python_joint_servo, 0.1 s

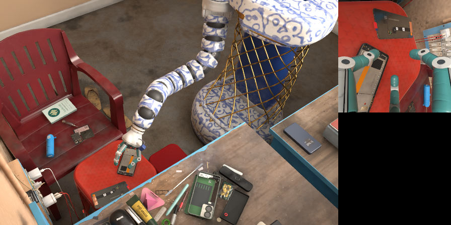R joints -45 14 27 24 35 -30 83, 895 137 523, 71 24 -66, 59 -72 37, 65, tips 0 -40 147, 35 20 147, -35 20 146. Torso joints 36. Camera 1217 908 1836, -38 -52 -77, -82 58 2
arm.servo_j([-0.784, 0.242, 0.472, 0.416, 0.604, -0.529, 1.440])
arm.gripper.move(0.065)
arm.move_thumb(0.000, -0.040, 0.147)
arm.move_index(0.035, 0.020, 0.147)
arm.move_middle(-0.035, 0.020, 0.146)
torso.move(0.036)

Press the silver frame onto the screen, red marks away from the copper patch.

arm.servo_j([-0.786, 0.242, 0.472, 0.416, 0.601, -0.529, 1.441])
arm.move_thumb(0.000, -0.040, 0.146)
